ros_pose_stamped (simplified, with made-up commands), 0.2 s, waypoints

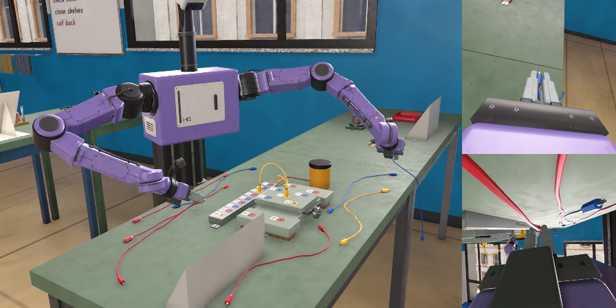R 286 -109 43, -14 83 -53, -97 -23 -11, 12. L 438 694 83, -34 72 -61, 90 44 0, 12. Base. Camera 1517 -715 605, -82 49 -29, 52 85 -3
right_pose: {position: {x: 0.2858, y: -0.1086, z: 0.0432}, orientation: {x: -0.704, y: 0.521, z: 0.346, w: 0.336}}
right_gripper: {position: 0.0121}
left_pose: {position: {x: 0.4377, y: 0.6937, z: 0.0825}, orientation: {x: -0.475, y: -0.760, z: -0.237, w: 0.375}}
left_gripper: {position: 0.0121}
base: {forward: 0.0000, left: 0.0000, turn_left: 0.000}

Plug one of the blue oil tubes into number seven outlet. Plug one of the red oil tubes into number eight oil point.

right_pose: {position: {x: 0.2973, y: -0.1048, z: 0.0616}, orientation: {x: -0.763, y: 0.456, z: 0.312, w: 0.335}}
right_gripper: {position: 0.0002}
left_pose: {position: {x: 0.4326, y: 0.6415, z: 0.0944}, orientation: {x: -0.486, y: -0.780, z: -0.204, w: 0.337}}
left_gripper: {position: 0.0001}
base: {forward: 0.0000, left: 0.0000, turn_left: -0.001}
